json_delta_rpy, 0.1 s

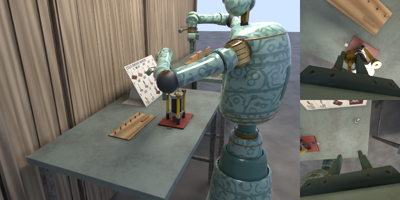R 421 -327 333, -1 0 -100, 17 -99 0, 48. L 408 185 185, 1 0 -100, 31 -95 0, 31. Base. Camera -97 1368 654, 42 -83 -36, -90 -44 -4

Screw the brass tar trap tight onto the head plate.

{"left": {"position": {"x": -6.9, "y": -13.1, "z": 13.4}, "rotation": {"roll": 0.1, "pitch": -0.1, "yaw": 3.6}, "grip": 0.19}}
